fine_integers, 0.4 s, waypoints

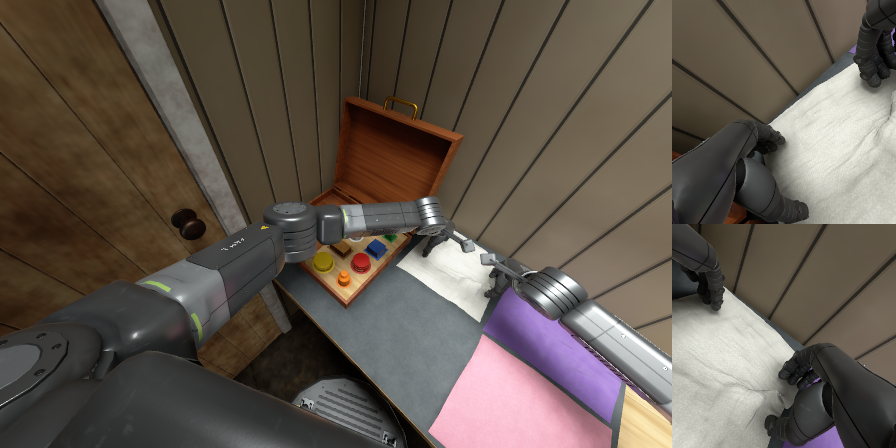R 480 -278 847, 7 10 -99, 94 -34 3, 48, tips 15 16 124, 21 78 125, 4 79 125, -12 79 122, -27 81 109. L 566 -127 846, 2 -1 -100, -84 54 -2, 79, tips 15 -3 125, 21 -99 126, 4 -96 125, -13 -99 121, -28 -97 106. Base. Head 18 48. Camera 73 22 1429, 62 21 -75, 31 -95 -1
47994,-27790,84666,-25295,-17880,-1774,4786,1483,1569,12426,2127,7817,12532,376,7893,12504,-1239,7896,12171,-2738,8090,10938,56579,-12697,84573,-15070,27461,-270,7939,1515,-323,12547,2078,-9895,12590,391,-9630,12530,-1280,-9948,12118,-2751,-9690,10612,0,0,0,3158,8390

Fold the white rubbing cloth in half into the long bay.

47980,-27756,84670,-25292,-17854,-1770,4806,1499,1552,12426,2125,7879,12507,373,7912,12504,-1242,7876,12169,-2740,8169,10895,56608,-12658,84596,-15072,27420,-257,8820,1478,508,12399,2079,-9854,12505,386,-9788,12530,-1284,-9927,12121,-2811,-9930,10483,37,27,6,3160,8388
